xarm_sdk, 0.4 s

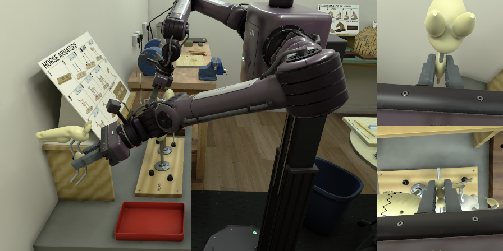R 464 -126 239, 37 -2 -93, -4 -100 0, 12. L 611 352 294, 89 17 -42, 19 -98 0, 14. Base. Camera 390 921 705, -6 -87 -49, -100 6 2
right.set_servo_cartesian([463.8, -126.0, 239.2, 179.9, -22.0, -2.2])
right.set_gripper_position(96)
left.set_servo_cartesian([611.4, 351.6, 293.9, -179.9, -65.5, 10.9])
left.set_gripper_position(108)
base.move(0.0, 0.0, 0.0)

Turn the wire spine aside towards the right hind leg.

right.set_servo_cartesian([464.3, -126.3, 237.1, 179.9, -22.0, -2.1])
right.set_gripper_position(0)
left.set_servo_cartesian([611.3, 351.5, 294.1, -179.9, -65.5, 10.9])
left.set_gripper_position(1)
base.move(0.1, 0.1, 0.0)
